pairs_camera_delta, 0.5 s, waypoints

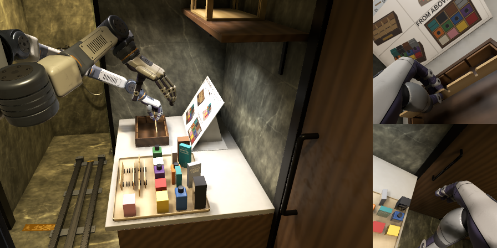R -101 -79 846, -1 88 47, 100 5 -6, 96, tips 15 -12 123, 21 106 124, 4 106 125, -13 107 122, -28 104 102. L -173 -29 1520, 5 88 48, -99 11 -11, 0, tips 15 -40 124, 24 -54 125, 6 -54 125, -10 -41 59, -22 -40 54. Base. Camera 772, 1 -88 -47

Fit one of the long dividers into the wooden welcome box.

R: position x=+0 y=+0 z=+0 | L: position x=+0 y=+11 z=+5 grip=+1 thumb thumb_x=+1 thumb_y=-17 thumb_z=-6 index index_x=-2 index_y=+9 index_z=-3 middle middle_x=-1 middle_y=+8 middle_z=-4 ring ring_x=-1 ring_y=-1 ring_z=-2 little little_x=+0 little_y=-2 little_z=-2
